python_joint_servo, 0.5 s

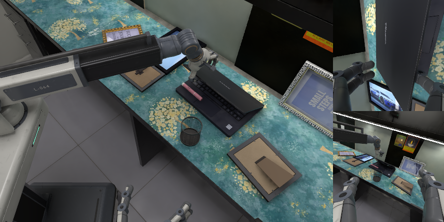R joints 25 98 37 78 -89 -10, 574 -148 344, 46 87 -20, 87 -38 31, 126, tips 0 -75 146, 12 74 147, -12 74 147. L joints 17 92 227 -12 -65 25, 762 437 145, 38 31 -87, -66 -57 -49, 60, tips 0 41 136, 12 -36 136, -12 -36 136. Torso joints 671. Camera 597 -303 908, 0 57 -82, 100 0 0
right.servo_j([0.430, 1.711, 0.037, 1.359, -1.545, -0.180])
right.gripper.move(0.126)
right.move_thumb(0.000, -0.075, 0.146)
right.move_index(0.012, 0.074, 0.147)
right.move_middle(-0.012, 0.074, 0.147)
left.servo_j([0.301, 1.613, 0.227, -0.204, -1.135, 0.445])
left.gripper.move(0.060)
left.move_thumb(0.000, 0.041, 0.136)
left.move_index(0.012, -0.036, 0.136)
left.move_middle(-0.012, -0.036, 0.136)
torso.move(0.671)

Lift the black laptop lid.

left.servo_j([0.319, 1.679, 0.262, -0.211, -1.164, 0.415])
left.gripper.move(0.042)
left.move_thumb(0.000, 0.033, 0.134)
